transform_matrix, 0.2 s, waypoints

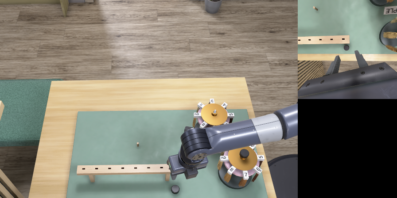R 703 97 149, 8 -7 -99, -97 -25 -6, 48. Base. Camera 821 539 1144, -1 -60 -80, -100 3 0
matrix: 0.245 -0.966 0.078 0.703 -0.966 -0.251 -0.067 0.097 0.084 -0.059 -0.995 0.149; gripper: 0.048
base: 0.000 0.000 0.000

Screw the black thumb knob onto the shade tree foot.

matrix: 0.111 -0.993 0.028 0.713 -0.993 -0.112 -0.030 0.099 0.033 -0.024 -0.999 0.125
